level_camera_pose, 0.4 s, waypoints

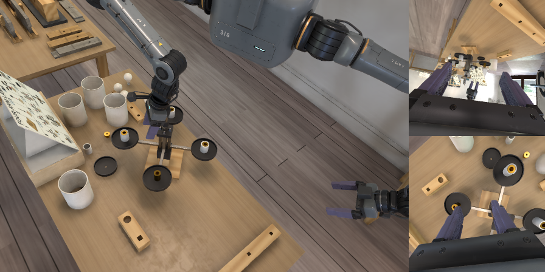R -98 806 666, -25 96 -8, -28 0 96, 56. L 519 796 430, -71 62 34, -43 0 -90, 94. Base. Camera 1145, 10 77 63, 99 -12 0
R475701416475596492472500596056 L630699357429562534457500410094 B500500500

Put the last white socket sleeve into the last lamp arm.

R450705421481598508537500593056
